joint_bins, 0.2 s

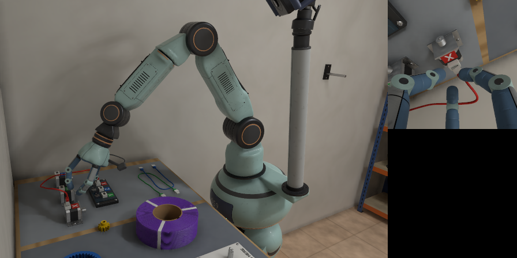R joints 9 18 111 36 15 -75, 543 -55 101, 49 5 -87, 72 55 43, 22, tips 0 -19 147, 17 9 146, -16 9 147. Torso joints 202. Base. Camera 667 796 552, -50 -82 -29, -86 51 6

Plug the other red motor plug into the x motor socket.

121 125 141 137 100 143 40 128 128 128 128 128 128 128 128 128 128 128 128 128
